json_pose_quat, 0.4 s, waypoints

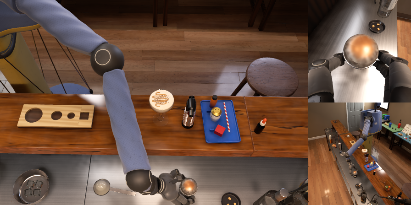R 696 -1017 69, 67 2 -74, 2 -100 0, 61, tips 0 -42 176, 15 41 178, -15 41 178. Base. Camera 489 -1340 1308, 10 53 -84, 98 -19 0
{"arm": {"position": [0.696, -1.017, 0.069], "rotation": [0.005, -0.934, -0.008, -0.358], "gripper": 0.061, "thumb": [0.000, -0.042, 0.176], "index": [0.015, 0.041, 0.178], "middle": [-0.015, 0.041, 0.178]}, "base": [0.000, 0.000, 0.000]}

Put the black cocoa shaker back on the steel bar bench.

{"arm": {"position": [0.697, -1.017, 0.061], "rotation": [0.002, -0.932, -0.012, -0.361], "gripper": 0.047, "thumb": [0.000, -0.022, 0.172], "index": [0.015, 0.025, 0.175], "middle": [-0.015, 0.024, 0.175]}, "base": [0.000, 0.000, 0.001]}
